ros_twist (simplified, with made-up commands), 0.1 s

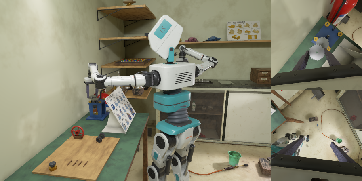R 300 -400 339, 0 0 -100, 0 -100 0, 128. L 542 440 229, 19 0 -98, 0 -100 0, 66. Base. Camera -958 1050 659, 79 -56 -24, -58 -81 -2

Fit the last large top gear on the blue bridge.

right_twist: {linear: {x: 0.000, y: 0.000, z: 0.000}, angular: {x: 0.00, y: 0.00, z: 0.00}}
right_gripper: {position: 0.128}
left_twist: {linear: {x: 0.183, y: -0.197, z: -0.005}, angular: {x: 0.04, y: 0.01, z: -0.51}}
left_gripper: {position: 0.056}
cmd_vel: {linear: {x: 0.000, y: 0.000}, angular: {z: 0.00}}
